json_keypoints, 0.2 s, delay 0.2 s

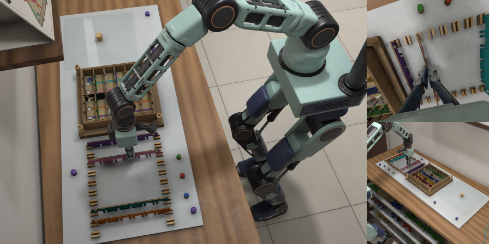R 621 112 46, 1 0 -100, 5 100 0, 3. Base. Camera 602 793 1231, -12 -54 -83, -97 22 0
{"arm": {"points": [619.9, 112.6, 166.1, 620.2, 100.9, 46.2, 621.3, 123.5, 46.1]}, "base": [0.0, 0.0, 0.000]}

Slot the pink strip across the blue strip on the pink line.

{"arm": {"points": [619.8, 111.6, 213.2, 620.1, 101.3, 93.2, 621.1, 121.3, 93.2]}, "base": [0.0, 0.1, 0.000]}
